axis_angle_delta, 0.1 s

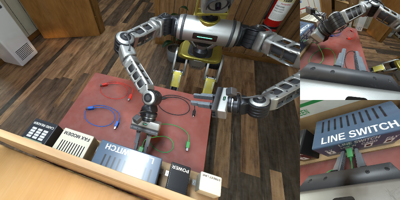R 683 -139 60, 76 0 -65, 1 -100 0, 29. L 467 22 174, -11 -93 -34, -99 12 0, 27. Base. Camera 867 -15 702, -53 -21 -82, -32 95 -4

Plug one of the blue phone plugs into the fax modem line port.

right position: -1.5 -1.3 2.5; rotation: 0.25 0.35 -0.90 3.3
left position: 0.0 0.0 0.0
base: 0.0 0.0 0.0
